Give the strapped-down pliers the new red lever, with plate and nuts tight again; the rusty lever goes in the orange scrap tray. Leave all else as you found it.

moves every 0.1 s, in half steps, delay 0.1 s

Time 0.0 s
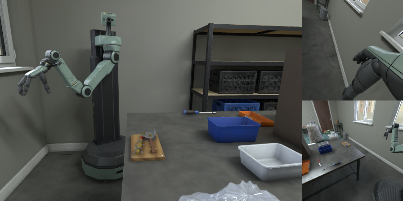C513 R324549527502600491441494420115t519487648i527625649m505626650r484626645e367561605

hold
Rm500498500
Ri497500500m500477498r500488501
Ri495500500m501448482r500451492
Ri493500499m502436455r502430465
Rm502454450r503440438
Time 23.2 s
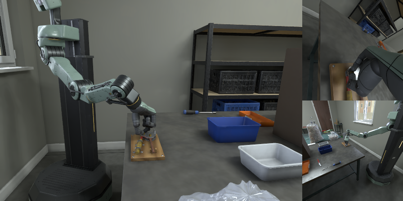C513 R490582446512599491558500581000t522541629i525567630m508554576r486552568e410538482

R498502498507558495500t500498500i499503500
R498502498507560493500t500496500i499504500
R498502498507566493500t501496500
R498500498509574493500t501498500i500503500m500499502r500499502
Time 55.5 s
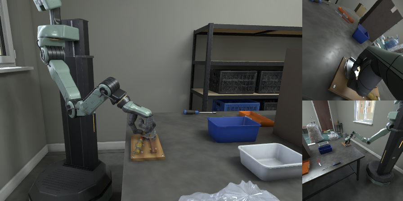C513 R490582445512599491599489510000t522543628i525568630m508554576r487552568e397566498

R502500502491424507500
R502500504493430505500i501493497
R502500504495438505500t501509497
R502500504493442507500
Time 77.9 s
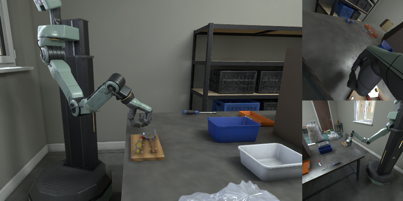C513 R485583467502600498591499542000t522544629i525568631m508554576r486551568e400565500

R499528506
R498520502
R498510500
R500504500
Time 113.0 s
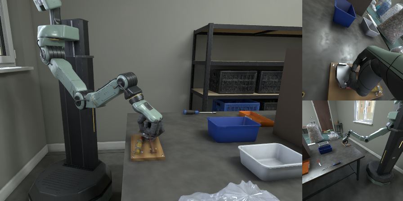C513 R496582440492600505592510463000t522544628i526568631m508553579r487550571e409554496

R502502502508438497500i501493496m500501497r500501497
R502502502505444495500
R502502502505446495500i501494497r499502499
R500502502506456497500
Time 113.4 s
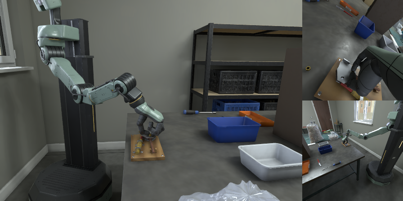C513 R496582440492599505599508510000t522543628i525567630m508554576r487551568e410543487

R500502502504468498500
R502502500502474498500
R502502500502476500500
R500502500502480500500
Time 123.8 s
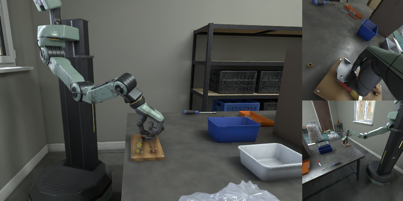C513 R496582440491599506598507517000t522544628i525568630m508554576r487552567e411541485

R502502502502472498500t501508497
R502502502502476500500i501493496
R502502502502478500500
R500502502500486500500
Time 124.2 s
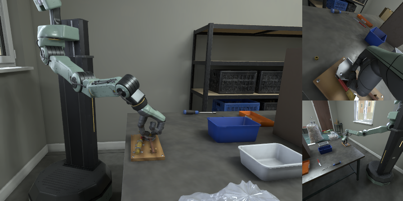C513 R497582440492599506593506536000t522543628i525568630m508554576r487552567e413528480

R500502500500496500500
hold
hold
R500502502498502500500t501506498i501494497
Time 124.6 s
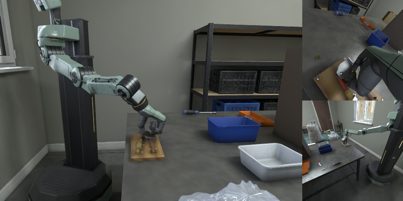C513 R497582440492599506591505542000t522543628i525568630m508554576r487552567e414521479

R500502502498506500500t500502499i500498499
R500502500498516502500t500499500i500501500
R500502500498524502500
R500502500498528502500t500499500i500501500
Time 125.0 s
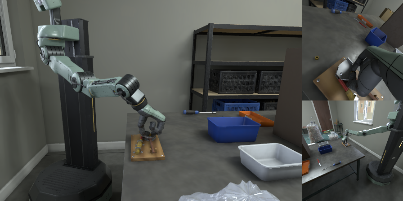C513 R497582440492599506594506535000t522542628i524568630m508554576r487552567e413528480

R500502500496534502500i500502500
R500502500496544502500t501497500i500503500
R498500500496550502500
R498500500494552503500t501497500
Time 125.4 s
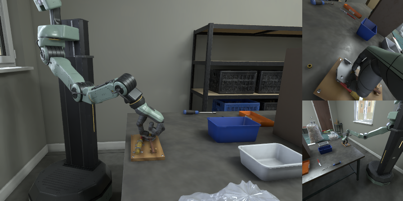C513 R497582440492599507600508506004t522540628i525571630m508554576r487552567e410541485

R498500500495554505500t500499500i499502500m500499503r500499502
R498500500495564505500t499500500m500498508r500497507
R498500500493572505500m500498508r500497508
R496500500493576505500t500501501m500500507r500498508
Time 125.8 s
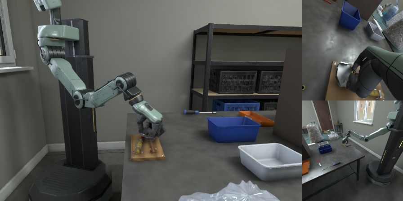C513 R496583440492599507592510461005t522539628i524573630m508552581r487550571e409552493

R498498500493578507500m500500505
R498500502493580507500r500500503
R498500502491580507500
R498500502491578507500m499500502r500500501
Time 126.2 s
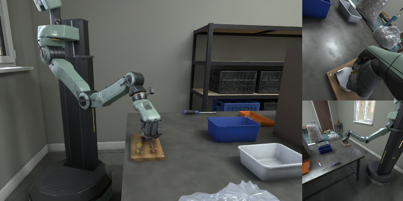C513 R496583440492599507553510416004t522539629i524573630m508552587r487549578e412555502

R498500502493576507500r500500501
R498498502493572507500
R498498502493564505500
R500498502497540504500
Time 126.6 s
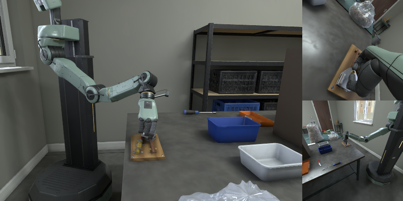C513 R495583441492599506505507400004t522539629i524573630m508552589r487549579e421547506

R500498500498514502500
Rr500500501
hold
Rt500501500m500501501
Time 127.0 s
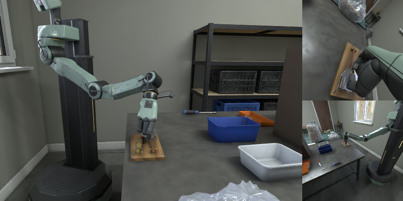C513 R495582441492600506487505401004t522539629i524573630m508552589r487549580e425542507

Rt500504500i500496501
R500500500500498500500t500505500
R500500500502496500500i501495500
R498500500502494500500t500501498i500498498
R498500498502480500500t501506496i501493496m500500497r500500497
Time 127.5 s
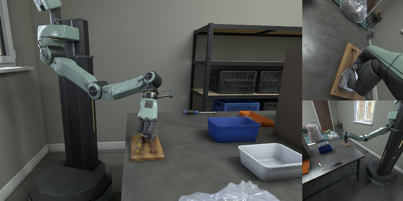C513 R495582441492599506489505401000t522543629i524570631m508553589r487549580e425542506

R500500498504458498500t502511493i502489493m500500496r500500496
R500500498505440495500t501512494i502489494
R502500498505430495500t501513495i502488494m500500496r500500497
R502500498505424495500t501512495m500500496r500500497
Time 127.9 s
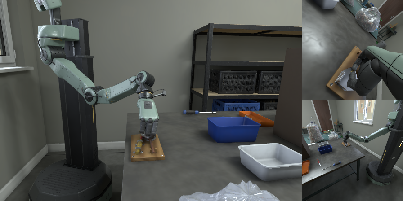C513 R495582440491599506518508402000t523544627i525569630m508553586r487549576e419550506

R502500498507422495500i502489494r500500497
R502502498509420495500t501510495i502490494m500500496r500501497
R504502498509420493500t501508496i502491495r500501497
R504502500507422493500i502492496m500500496r500501497
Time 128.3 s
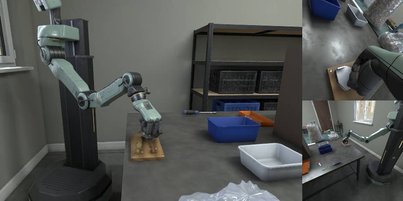C513 R496582440491599506575510435000t523545628i524569630m508553581r487549572e411555500

R504502500507424495500t501507497m500500497r500501497
R504502502508428497500i501493496m500501497r500501497
R504502502508436497500
R502502502507444495500r500501499
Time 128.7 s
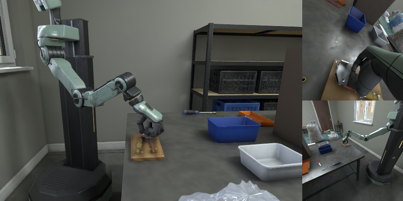C513 R496582440491599505599509486000t523544628i525568630m508553577r487551568e409550491

R502500502505446495500
R502500502504454498500
R502502502504466500500
R502502502504474500500
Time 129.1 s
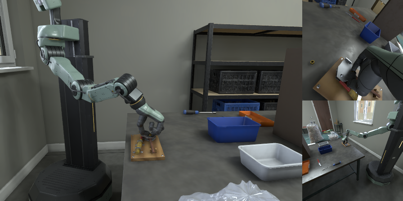C513 R496582440492600505598507521000t523544628i524568630m508554576r487551568e411538484

R502502502502474500500
R502502502502476500500
R502500502502486500500
hold
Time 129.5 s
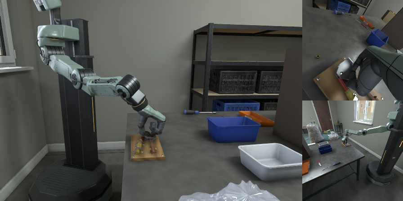C513 R497582440492599506591505542000t523544628i525568630m508554576r487551568e414524479

hold
hold
R500500500500500500500
hold
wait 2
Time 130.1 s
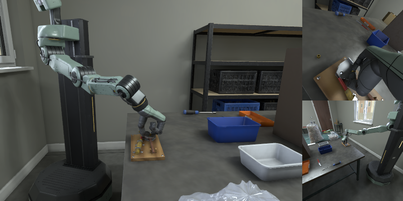C513 R497582440492599507590504543000t523544628i525568630m508554576r487551568e414521479

R500500500500500500500
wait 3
R500500502498502500500t500505498i501495498
R502502502498508502500t500502499i500499499
R502502502498518502500t500499500i500501500
R500502500498526502500
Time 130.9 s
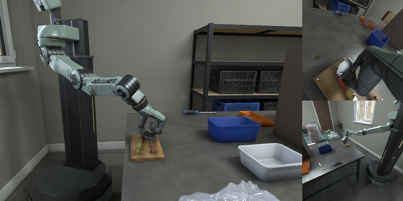C513 R497582440492600506591505540000t523543628i525568630m508554576r487551568e414525480

R500502500498530502500t500499500i500501500
R500502500496536502500i500502500
R498502502496544502500t500497500i499503500
R498500502497550504500
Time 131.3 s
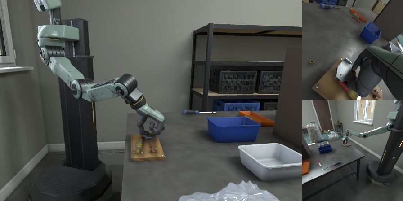C513 R497582440492600506598507518001t522541628i524570630m508554576r487551568e411538484

R498500500497552504500i500502500
R498500500495556505500m500499504r500499503
R496500498493566505500i500501500m500499508r500497507
R498500500493572505500m500498509r500497508
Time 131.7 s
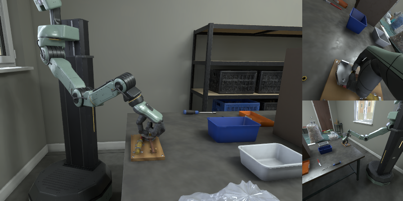C513 R496582440492599507597510478005t522539628i524572630m508554577r487551568e409550491

R498500502493576505500m500500507r500498507
R498500502493578507500m500500505r500500505
R498500502493580507500
R498500502493580507500m500500502r500500502
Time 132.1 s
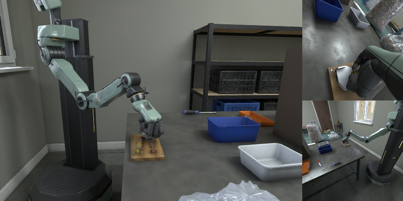C513 R496582440492599507569510428005t522539628i524573630m508552587r487548577e411555500

R498500502493578507500r500500501
R498500502493576507500i500501500
R498500502493570507500
R498498502493558507500
